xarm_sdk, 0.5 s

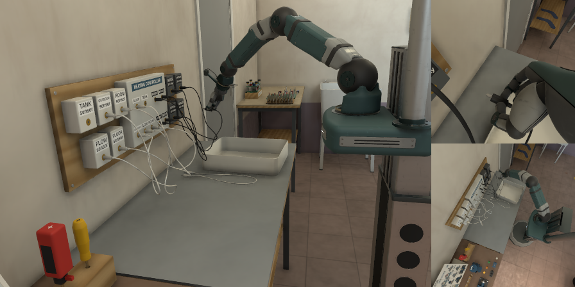R 669 -390 252, 49 33 -81, 5 -94 -35, 2, tips 18 34 106, 18 57 108, 7 44 63. Base. Camera 173 1136 566, 28 -92 -28, -96 -28 -5
arm.set_servo_cartesian([669.2, -390.0, 251.9, -156.6, -28.2, -8.5])
arm.set_gripper_position(14)
arm.move_thumb(17.7, 34.1, 106.1)
arm.move_index(18.4, 57.0, 107.9)
arm.move_middle(6.5, 44.5, 63.2)
base.move(0.0, 0.0, 0.0)

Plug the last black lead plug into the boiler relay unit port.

arm.set_servo_cartesian([747.5, -357.7, 230.4, -153.0, -27.9, -9.1])
arm.set_gripper_position(0)
arm.move_thumb(18.7, 41.1, 103.1)
arm.move_index(19.3, 49.6, 104.1)
